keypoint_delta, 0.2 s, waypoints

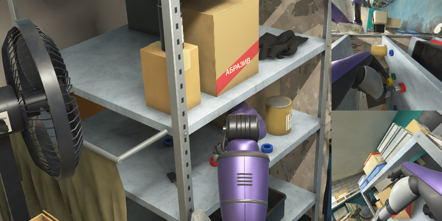R 432 460 1531, -69 2 -72, -66 -43 62, 168, tips 26 -18 216, 37 182 218, 7 183 219, -22 184 213, -49 181 180. L 124 969 1525, -50 65 57, -74 1 -67, 18, tips 27 -51 217, 27 -113 219, 11 -77 118, -17 -72 105, -38 -71 95. Camera 1040, -4 47 88, 100 8 0

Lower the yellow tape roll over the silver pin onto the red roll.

R500500500 L482500498501498502476498483t500497499i500503499m500500500r500500500l501500500
